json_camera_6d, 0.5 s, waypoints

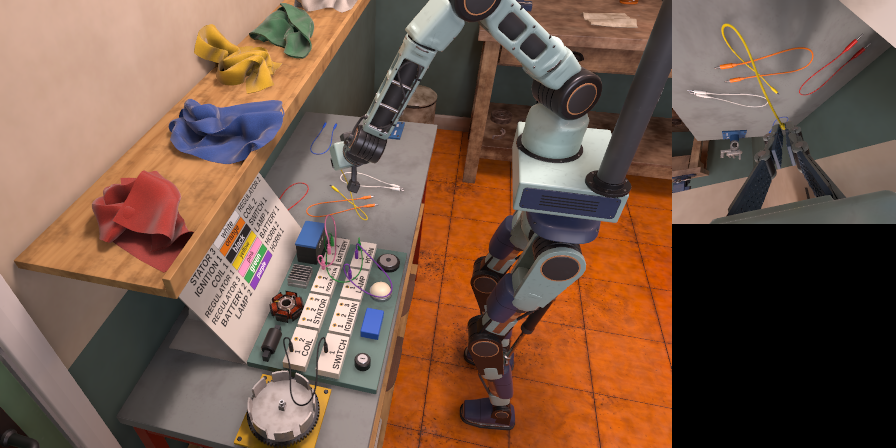R 8 -166 1336, -21 1 98, -95 24 -21, 8. Base. Camera 1721, -3 -75 -66
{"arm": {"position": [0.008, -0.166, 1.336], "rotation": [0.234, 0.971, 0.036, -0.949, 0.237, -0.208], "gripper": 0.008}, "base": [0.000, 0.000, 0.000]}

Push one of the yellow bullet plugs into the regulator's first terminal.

{"arm": {"position": [0.071, -0.256, 1.175], "rotation": [-0.143, 0.983, -0.115, -0.984, -0.129, 0.119], "gripper": 0.000}, "base": [0.000, 0.000, 0.000]}
